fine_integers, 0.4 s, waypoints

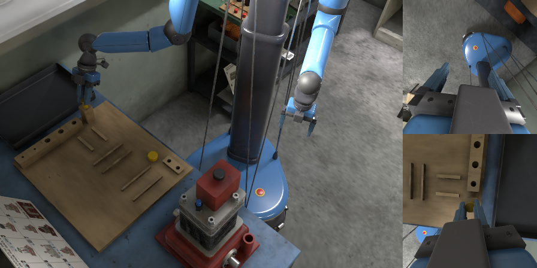R 322 -566 889, 43 -5 -90, -12 -99 0, 20. L 160 216 891, 0 0 -100, 0 -100 0, 94. Base. Camera 1188 216 2040, -59 -21 -78, -35 93 2
32242,-56595,88922,30375,-1804,6846,2035,16026,21633,89150,31392,-26,34,9400,0,0,0

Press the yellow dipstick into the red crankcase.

32273,-56649,93625,30360,-1799,6838,0,16027,21635,89150,31402,-27,42,9400,-1,2,1
